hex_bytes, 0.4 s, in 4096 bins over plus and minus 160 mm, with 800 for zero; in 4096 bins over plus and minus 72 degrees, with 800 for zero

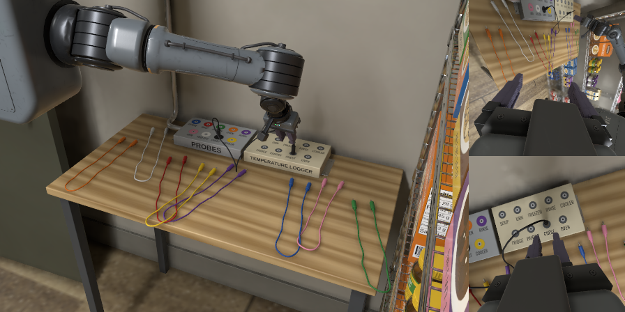R 163 718 1215, 27 86 42, 86 -3 -50, 26. L -492 471 1290, 68 68 -26, 48 -69 -55, 94. Base. Camera 844, 0 54 84, 100 0 0

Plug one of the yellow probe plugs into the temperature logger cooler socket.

78F6B04EA7ED8A1412B21800800800800800800000800800800
